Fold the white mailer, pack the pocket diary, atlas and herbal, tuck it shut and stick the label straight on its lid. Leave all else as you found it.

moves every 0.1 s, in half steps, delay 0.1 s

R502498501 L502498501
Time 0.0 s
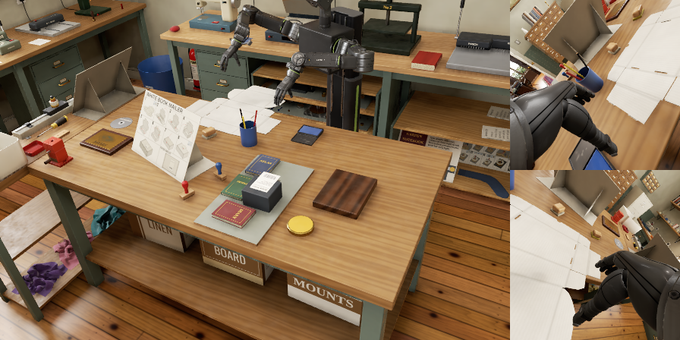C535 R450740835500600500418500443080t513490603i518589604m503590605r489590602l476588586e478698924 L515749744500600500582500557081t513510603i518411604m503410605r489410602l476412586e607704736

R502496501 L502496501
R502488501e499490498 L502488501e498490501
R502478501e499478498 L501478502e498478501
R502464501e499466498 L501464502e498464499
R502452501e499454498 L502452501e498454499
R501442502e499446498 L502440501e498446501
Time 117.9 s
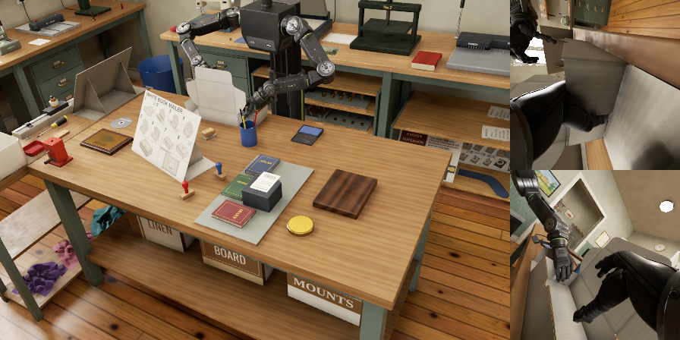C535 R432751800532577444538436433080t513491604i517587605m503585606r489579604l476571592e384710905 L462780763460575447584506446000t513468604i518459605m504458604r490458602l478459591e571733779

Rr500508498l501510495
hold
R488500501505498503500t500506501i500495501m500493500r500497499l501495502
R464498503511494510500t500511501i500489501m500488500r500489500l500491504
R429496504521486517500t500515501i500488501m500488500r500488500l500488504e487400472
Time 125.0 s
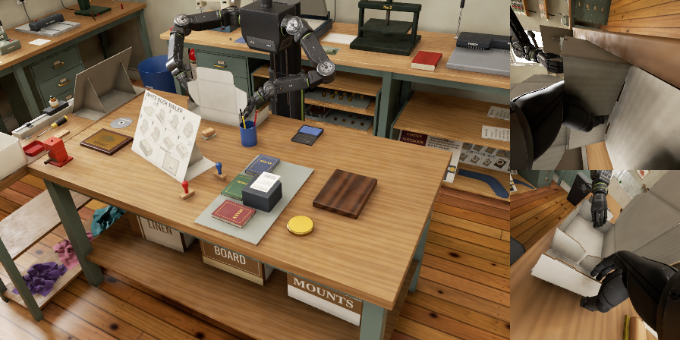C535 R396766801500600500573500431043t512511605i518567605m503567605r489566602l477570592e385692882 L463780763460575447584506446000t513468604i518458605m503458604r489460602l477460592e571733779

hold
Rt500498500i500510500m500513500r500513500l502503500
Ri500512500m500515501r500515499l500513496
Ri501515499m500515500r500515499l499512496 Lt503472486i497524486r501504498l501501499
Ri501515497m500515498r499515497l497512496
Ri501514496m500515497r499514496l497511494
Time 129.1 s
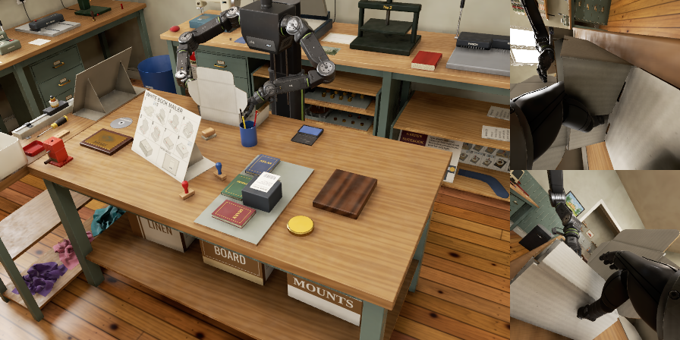C535 R418764791544576452559436451080t510498604i520606595m503611600r487607595l472596580e388720890 L463780763460575447584506446000t513468604i518458605m504458604r490461602l477460591e571733779

Rt502504501
Ri499494504m500493502r501494503l501498502
Ri498493505m500486507r502486507l503493505
Ri499486507m500485506r501486507l501492506
Ri500486507m499485505r500485505l498488507
Ri500486506m499485504r500485504l498488506
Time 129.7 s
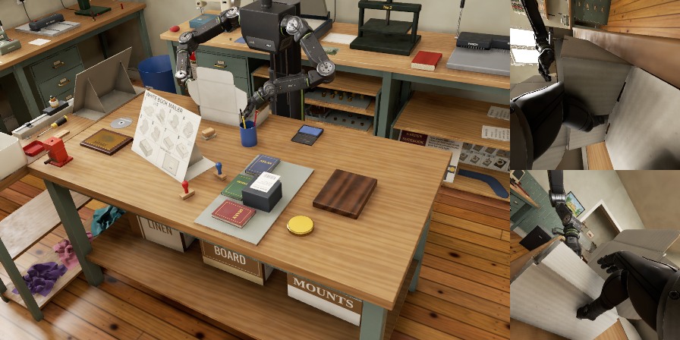C535 R418763791544576452559436451080t511498604i518591603m503595606r488592602l473588586e388720890 L463780763460575447584506446000t513468604i518458605m504458604r490461602l477460591e571733779

Rt504504500i500485504m500484502r500485503l500488505
Rt509503500i500487503m500484501r501485502l503488504
Rt512503500i500489502m501485500r501486501l503489503
Rt508503501i500492501m501485499r501489500l502491502
Rt498504500i499494500m501487498r500492499l501495500
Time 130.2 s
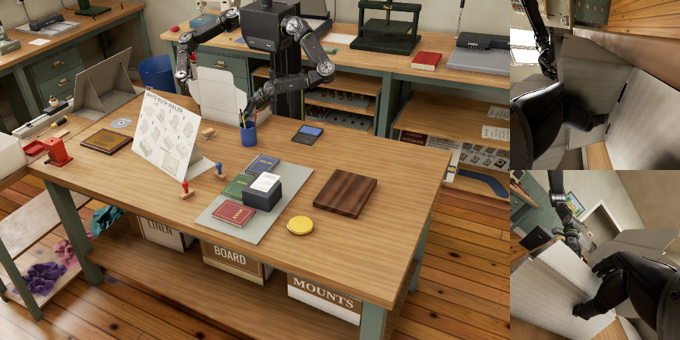C535 R418763791544576452559436451061t520498604i519573608m503571608r489569605l475569592e388720890 L463780763460575447584506446000t513468604i518458605m504458604r490460602l477460592e571733779

Rt492506500m500491498r500495498l501497500 Lt502472486m500504498r501505497l502501499
Rt492507500i500497500m500495498r500496498l501497499
Rt494506500i500496499m500495497r500496498l501496499
Rt496506500i500496499m500495497 Lm500503498r501504498l500500499
Ri500496499m500495497
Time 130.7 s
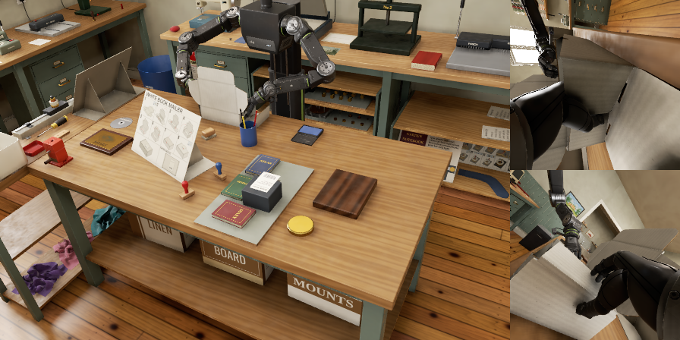C535 R418763791544576452559436451048t513502604i518566607m504560604r489562602l477563591e388720890 L463780763460575447584506446000t512468604i518458605m503459604r490461601l478460591e571733779

R502500499501500502500i500495499m500497499 Lt503471486l499499500
R504502499504502507500i500495499m499500501
R507504496510502516500m499503503
R515508494518504528500i500498499m500504503
R518512491523506541500m501502501
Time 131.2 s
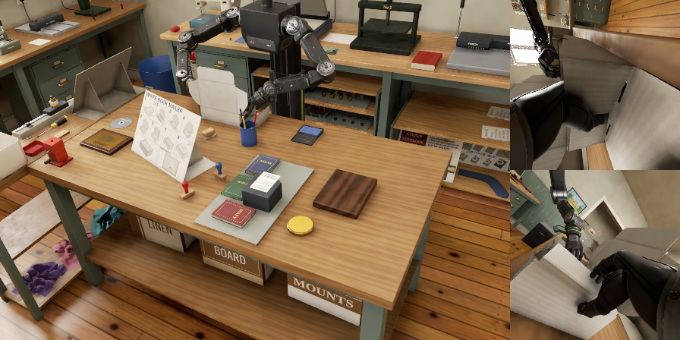C535 R418764791538581456562442447045t512503604i518561606m503560606r489561602l477563591e387717889 L463780763460575447584506446000t512468604i518458605m503459604r490461602l477459591e571733779

R518518491520508553500
R519522493514512560500i500499500
R517528495505512565500
R518530497497512567500i499499500
R515530500491510562500i499500500
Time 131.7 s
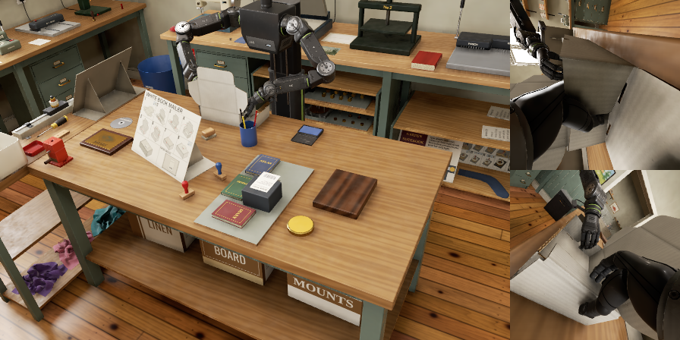C535 R420770789500593463574475438045t510503604i518559605m504561605r489561602l477563591e386698881 L463780763460575447584506446000t512469604i518458605m503459604r490461602l477459591e571733779

R511530501488508557500
R505524503487506547500i500501501e549408413
R499520504489504536500i501501501e541446436
R497514505494504524500i502501500e525476462
Re513490480
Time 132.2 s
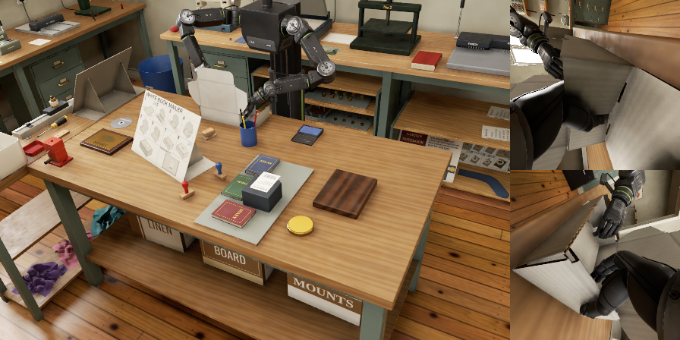C535 R421773789472586457577493436043t509504604i518561606m504561605r489561602l477563591e393681866 L463780763460575447584506446000t512468604i518458605m503458604r490461602l477459591e571733779

hold
hold
hold
hold
R497506505496500501500t504503501i499500500m500497500r500497500l500496500
R494508508497500503500m500495500r500495500l500494500
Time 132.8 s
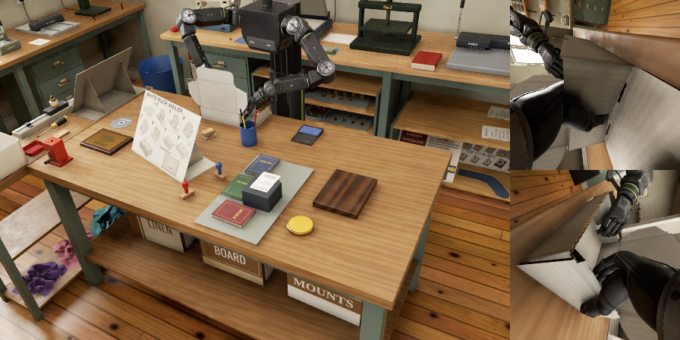C535 R421774789469585457576495436042t509505604i518561605m504560605r489561602l477562591e394680865 L463780763460575447584506446000t512468604i518458605m503458604r490461602l477459591e571733779

R490510511495500503500m500495500r500495500e488520516
R488512511495500503500i500499500m500495500r500495500l500495500e486522518
R487516514493502504500t503510500i500495499m500498499l500498500e483532521
R487518514493502504500e484534519
R487522514493502504500e483536521
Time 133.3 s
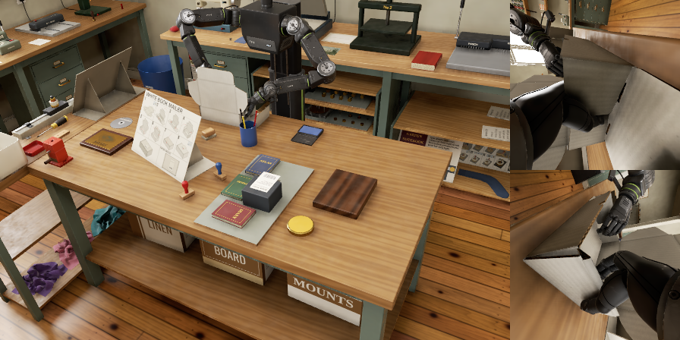C535 R419774791467583455577495436032t510513604i518559605m504557605r489554602l477556591e392682867 L463780763460575447584506446000t512468604i518458605m503458604r490461602l477459591e571733779

R488522511491500504500t503507499i500494499m500495499r500497500l500496500e485534521
R492520508491500504500t502504500e486536518
R494516508491500506500t500503500m500495499r500498500e488530518
R492514510493502506500t499504500i500494500m500494499r501497499l500497500e489528520
R490514511t499506499i500493499m500493498
